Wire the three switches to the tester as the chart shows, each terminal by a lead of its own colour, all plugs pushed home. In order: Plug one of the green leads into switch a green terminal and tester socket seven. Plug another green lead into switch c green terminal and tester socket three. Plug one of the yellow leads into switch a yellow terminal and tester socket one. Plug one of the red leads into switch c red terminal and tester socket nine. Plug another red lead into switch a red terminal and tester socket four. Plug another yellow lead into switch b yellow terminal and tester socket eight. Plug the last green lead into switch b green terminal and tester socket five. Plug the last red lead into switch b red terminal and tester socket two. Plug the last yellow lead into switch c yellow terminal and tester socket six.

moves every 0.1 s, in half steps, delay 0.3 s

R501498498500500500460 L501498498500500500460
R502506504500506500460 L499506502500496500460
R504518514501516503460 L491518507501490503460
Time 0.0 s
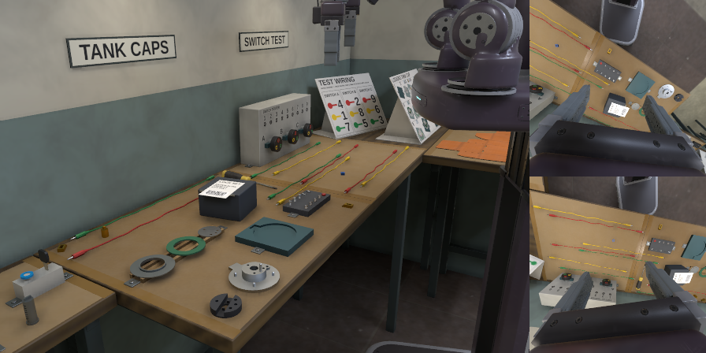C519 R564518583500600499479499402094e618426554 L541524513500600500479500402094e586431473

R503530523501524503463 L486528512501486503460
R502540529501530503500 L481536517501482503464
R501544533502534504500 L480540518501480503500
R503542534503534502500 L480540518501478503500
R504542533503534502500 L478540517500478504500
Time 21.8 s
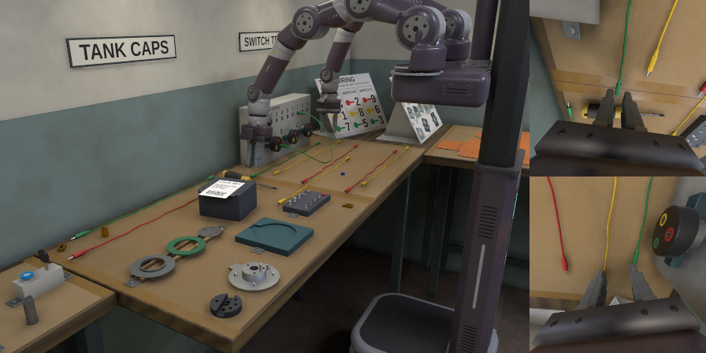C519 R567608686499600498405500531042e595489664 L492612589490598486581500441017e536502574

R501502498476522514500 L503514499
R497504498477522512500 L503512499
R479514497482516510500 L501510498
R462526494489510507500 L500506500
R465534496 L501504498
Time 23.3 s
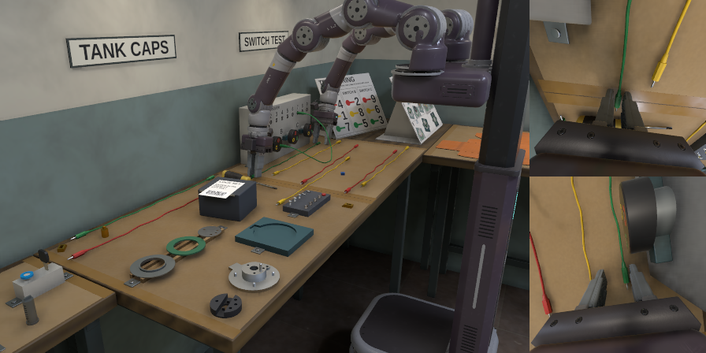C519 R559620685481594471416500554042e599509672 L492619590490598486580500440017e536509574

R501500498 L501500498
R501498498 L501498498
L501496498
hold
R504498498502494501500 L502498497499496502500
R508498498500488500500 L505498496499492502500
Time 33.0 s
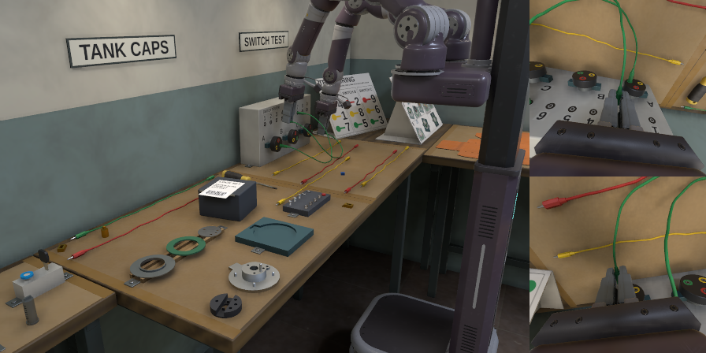C519 R559606673486599509446500416010e587482656 L522584634484598510446500416009e558474591

R490498506 L483498509
R490498506 L487498506
R490498506 L490498506
R491498507 L492498505
R495498504 L495498501
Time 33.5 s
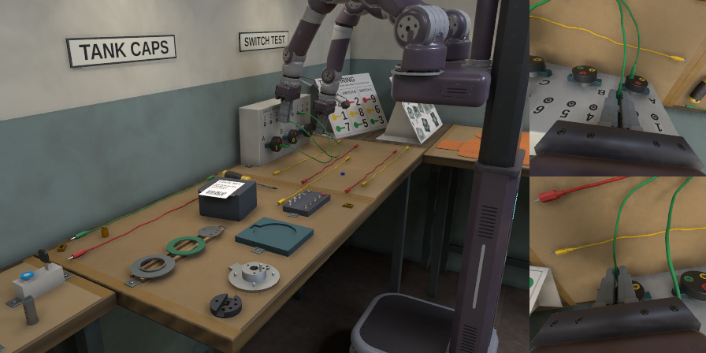C519 R557606675485598509446500416010e587483656 L519583636485598510446500416009e557476591

R497498501500502500500
hold
hold
R486498508 L486498508
R475498515 L475498515
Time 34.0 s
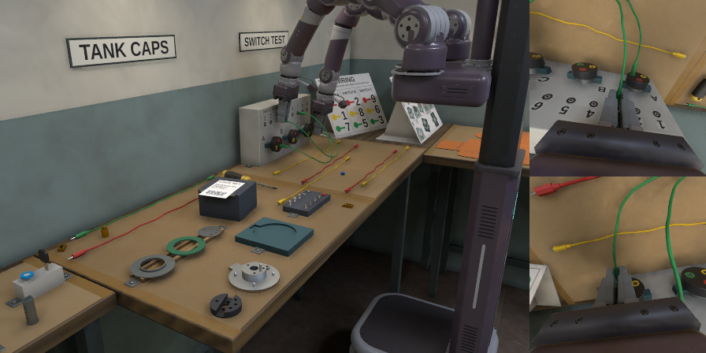C519 R555606676485599509446499416010e587484656 L518584637485598510446501416009e556477592

R475498515 L476498514
R478498513 L480498511
R477498515 L478498513
R480498514 L480498511
R489498507 L490498506
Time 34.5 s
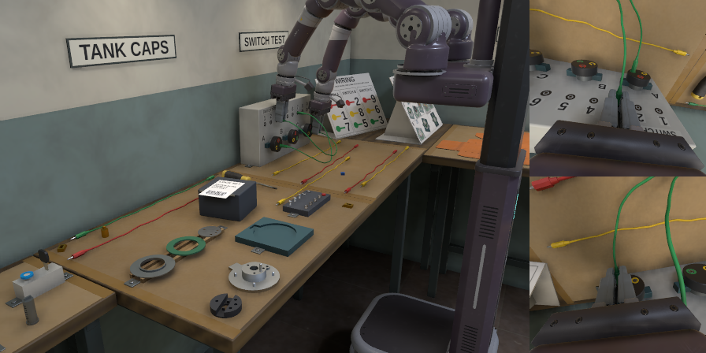C519 R554606677487599508446499416010e587486656 L516583638487599509446500416009e554481592

R499498502 L498498499
R500498500 L501498498
hold
hold
R489496507 L491498504
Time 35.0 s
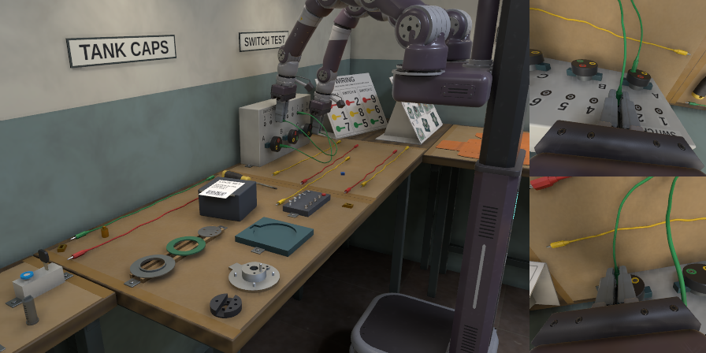C519 R554606677486599508446499416010e587485656 L516583638486599510446501416009e555479592

R481496512 L481498509
R476496516 L477498512
R474498517 L473498514
R474498517 L475498515
R476498516 L476498514
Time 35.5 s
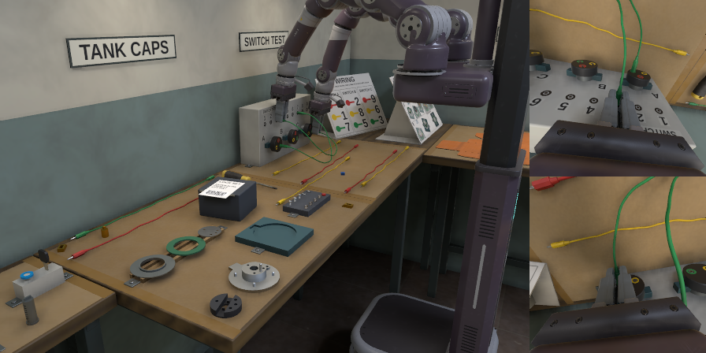C519 R554606677487599507446499416010e587486656 L516583638487599509446500416009e554481592

R488498509 L487498506
R497498501 L498498499
R500498500 L501498498
hold
hold
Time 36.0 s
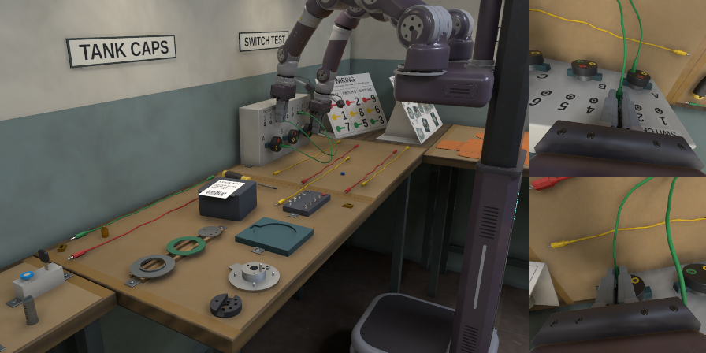C519 R554606677486599508446499416010e587485656 L516583638486599510446501416009e555480592

L498498499501500503510
L499498497501500503505
L501498498
L508498495
L511498493
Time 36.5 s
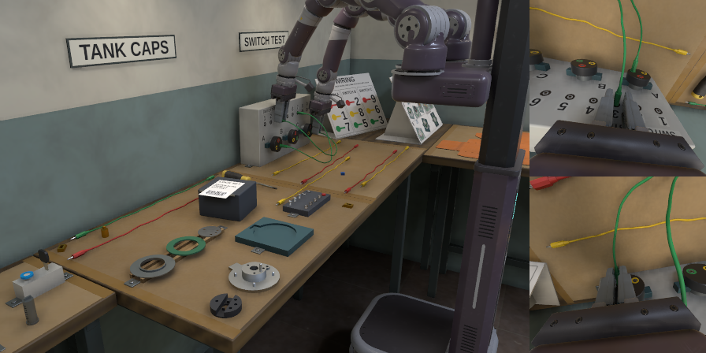C519 R554606677486599508446499416010e587485656 L516584638485598510446500416014e555479592

L509498493
hold
hold
R500496500
L501498498500500500485
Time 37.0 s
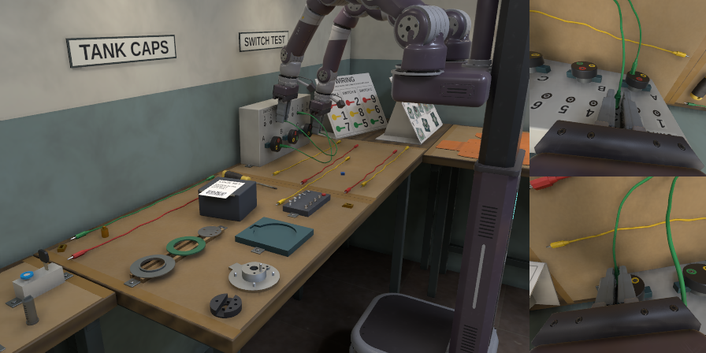C519 R554606677486599509446499416010e587485656 L517583637485598510446500416014e556477592

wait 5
L501498498
L495498501
L487498506
L482498510
L482498510
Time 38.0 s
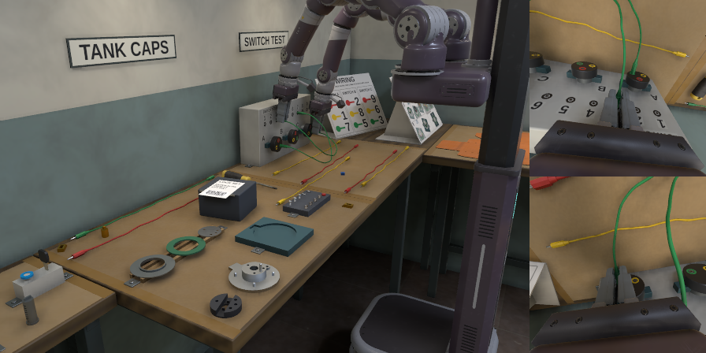C519 R554606677486599509446499416010e587485656 L517584637485598510446500416009e556478592

L480498511
L482498510
L491498504
L501498498
L502498497
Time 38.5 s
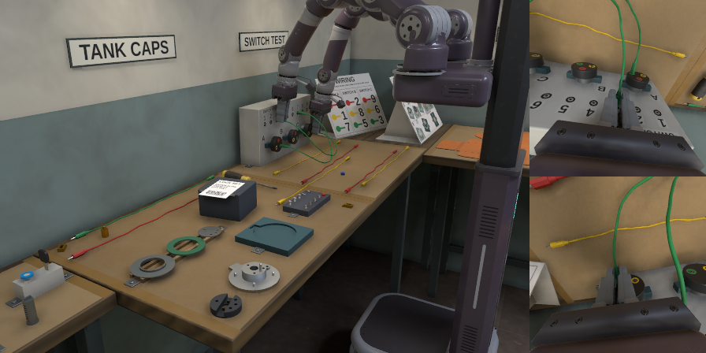C519 R554606677485599509446499416010e587485656 L517584637487599508446500416009e555480592

hold
hold
R500496500502500501510 L502496497500500500510
R500496500502500501508 L502496497500500500508
R501498498
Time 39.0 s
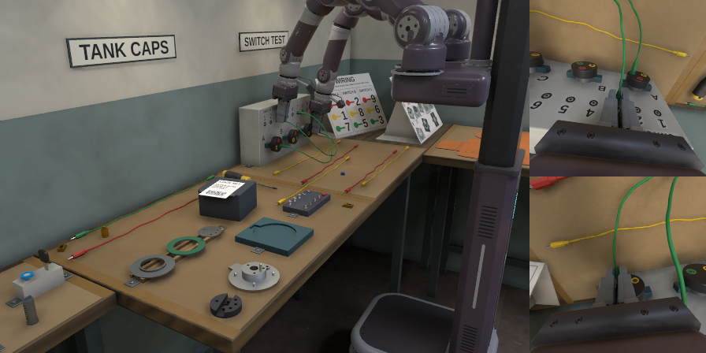C519 R554606677486599508446499416010e587485656 L517584637485598510446500416009e556478592

hold
R505484496500502500500 L504486498500498500500
R509458493500506500500 L508466495500494500500
R511442493500514500500 L509460493502486501500
R514440492500524500500 L507472492500476500500
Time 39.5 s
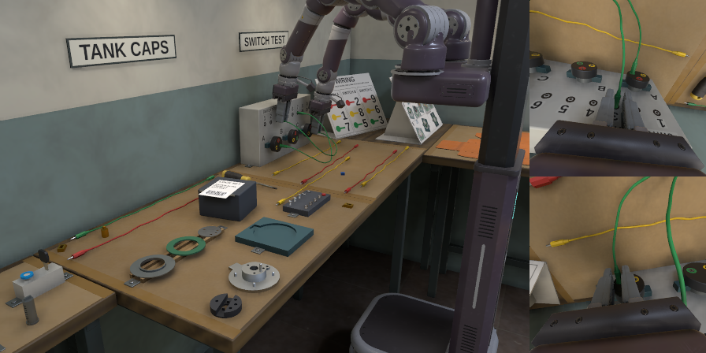C519 R554605677485598509445500416018e587483656 L517582637485598510447500415017e556477591

R514444492500532500500 L506484494500470500500
R513448494500534500500 L506488494500468500500
R513450494500534500500 L504490493500468500500
R513450494500534500500 L503492490500468500500
R515454497501536498500 L504492486500466500500
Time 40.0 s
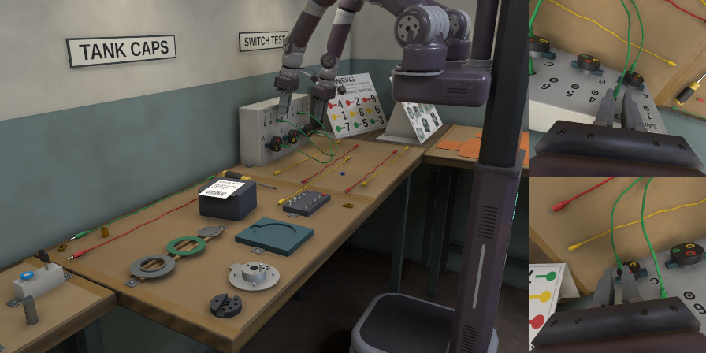C519 R557589675487598512427499432018e591469652 L519576635483598506467501406017e559471590

R517460498501536498500 L503494483500466500500
R519470504500534500500 L498498476500468500500
R522482513500534500500 L496502463498468499500
R524492519500534500500 L494504455498468499500
R527500521500534500500 L491504448500468500500
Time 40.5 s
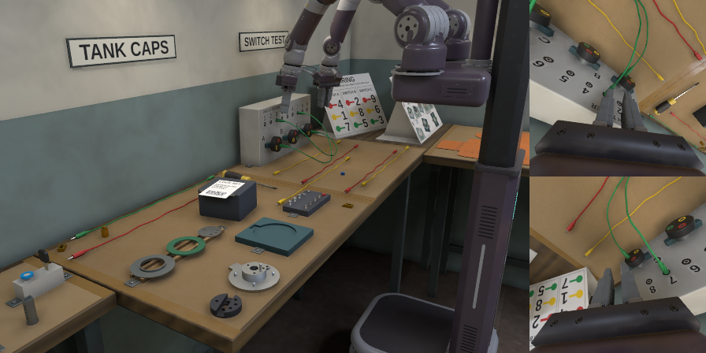C519 R561578676492598516409500459018e595460648 L519574632482598501499501400017e560470590

R528500523500536500500 L491502444499468502500
R528498523500534500500 L490500446499468502500
R528500523500534500500 L490502446500468500500
R526504522500534500500 L491502448500466500500
R525508521500534500500 L493508449500466500500
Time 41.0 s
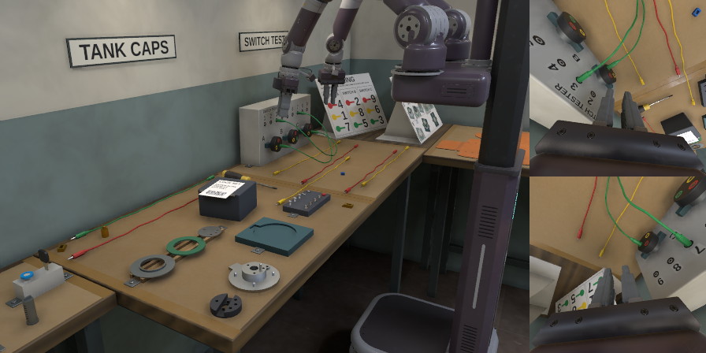C519 R568577682498598517400500492018e598459652 L516576618483598495530500405017e557468585

R524514519501534498500 L492514454500468500500
R520522517501534498500 L493522456500468500500
R519528516502534501500 L495530462500468500500
R518536513502534501500 L496536467500468500500
R516542512502534501500e494522510 L498544468497468501500e475530504
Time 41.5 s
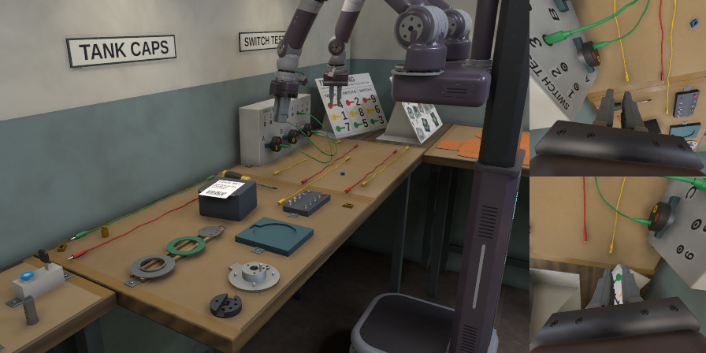C519 R574581688505598517403500525018e599463657 L513580605486598490559501419017e553468580

R514558511500530500500e485552521 L497558473499470502500
R509578508500526500500e482570527 L497576477500476500500
R506580506500518500500e482572522 L497580485500484500500
R503566502e486560515 L500566493
R503540499502502501500 L503542495502498501500
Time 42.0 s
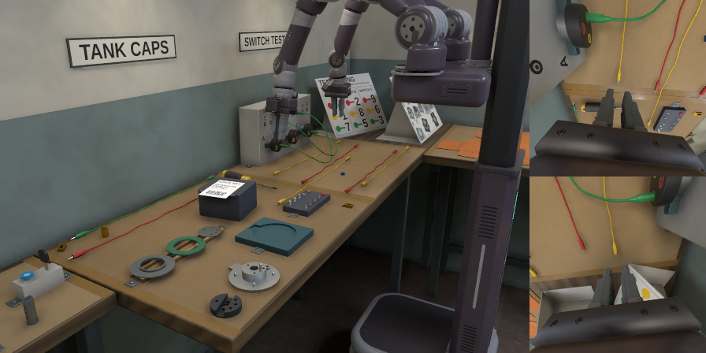C519 R578596692510598515415500553018e596476663 L512595597490598486579500439017e546479581

R502514497 L504516498
hold
R502498497
hold
R502512497500496500500 L498512499
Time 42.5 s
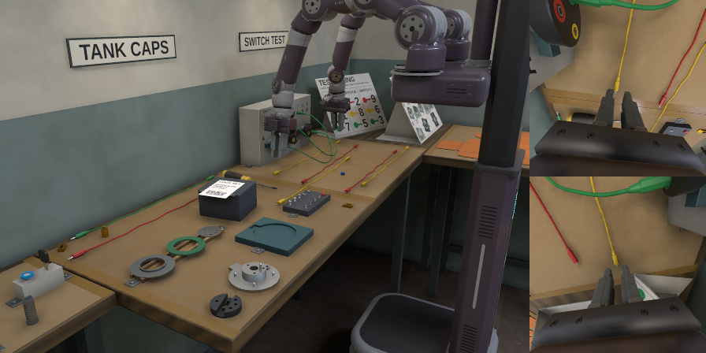C519 R579607692510598515418500557018e594485665 L512605596490598486582500442017e544488582

R502536492499492502500 L497534498500498500500
R502548492499494502500 L498548496
R501546494500496500500 L498548496499498502500
R500536496 L499538497
R501524498 L503522499
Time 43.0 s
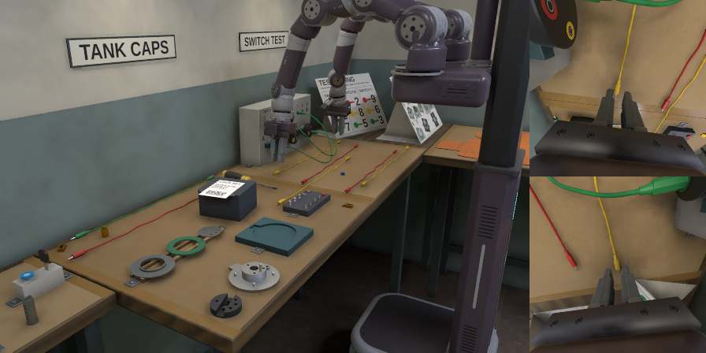C519 R579614691509598515416500553018e593491666 L511612596490598486582500443017e543494582

R501514498 L503512499
R501510498 L501510498
R501506498 L501508498
hold
hold
